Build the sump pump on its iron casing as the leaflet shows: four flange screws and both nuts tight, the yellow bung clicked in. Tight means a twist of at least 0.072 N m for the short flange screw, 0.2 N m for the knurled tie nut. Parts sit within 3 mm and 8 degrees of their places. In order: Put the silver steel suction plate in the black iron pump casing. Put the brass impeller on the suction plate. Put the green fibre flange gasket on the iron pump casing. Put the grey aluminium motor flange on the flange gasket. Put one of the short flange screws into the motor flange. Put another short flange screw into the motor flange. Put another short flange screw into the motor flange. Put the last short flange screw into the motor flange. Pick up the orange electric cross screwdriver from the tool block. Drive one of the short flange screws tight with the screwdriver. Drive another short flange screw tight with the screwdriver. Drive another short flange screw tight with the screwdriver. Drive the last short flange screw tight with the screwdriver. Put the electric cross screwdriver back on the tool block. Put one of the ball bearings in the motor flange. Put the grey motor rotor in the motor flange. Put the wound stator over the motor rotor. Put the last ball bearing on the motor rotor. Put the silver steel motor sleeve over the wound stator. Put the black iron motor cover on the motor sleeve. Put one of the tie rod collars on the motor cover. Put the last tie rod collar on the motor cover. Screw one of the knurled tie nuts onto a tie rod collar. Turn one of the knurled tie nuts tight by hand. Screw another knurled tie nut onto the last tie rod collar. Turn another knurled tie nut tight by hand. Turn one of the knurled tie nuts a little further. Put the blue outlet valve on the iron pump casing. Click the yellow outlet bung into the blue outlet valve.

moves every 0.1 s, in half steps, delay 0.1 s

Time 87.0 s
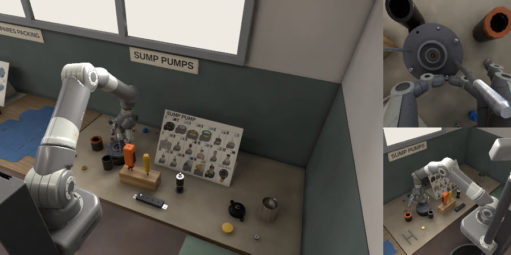C536 R415735540485598490444500583008t500482658i530595677m500514660r470595676e402608472

Ri500522487r500520489
Ri500522486r500520488
Ri500514490r500515489
R500496500i500509493r500511492
R500478500i500505495r500507494
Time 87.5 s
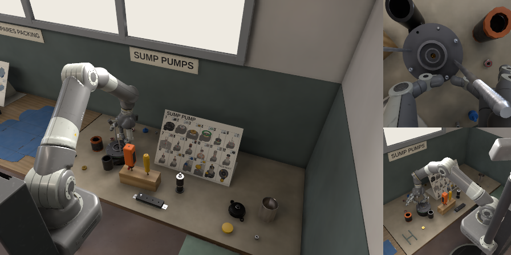C536 R415734540485598490444500583013t500481658i530621660m500517660r470621660e402607471

R500454498i500503497
R504422491i500503497r500501498
R508398481i500503497r500504496
R512388468r500503497e492432447
R516392450498498500500i500503497r500503497
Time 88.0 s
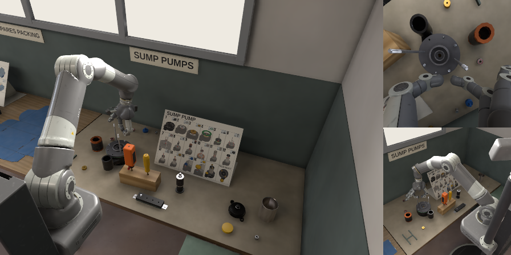C536 R417712536485598491444499583013t500481658i530620661m500517660r470621661e401593462

R518402430500490498500i500503497
R521416412503478495500r500503497
R524434399506468491500i500503497r500503497
R522452388506464489500i500503497r500503497
R524470380508458489500i500506494r500506494
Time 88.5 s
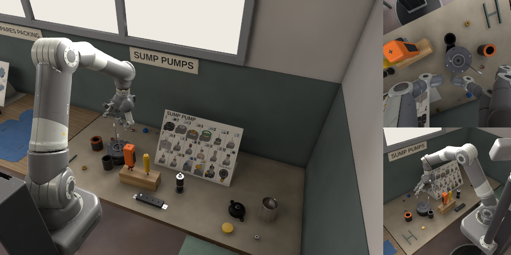C536 R423691512493600494427499569013t500481658i530618663m500517660r470618663e401572435

R526486377508456489500
R528502377510458492500
R532518380510458492500
R537534387509464494500
R541550394507472495500
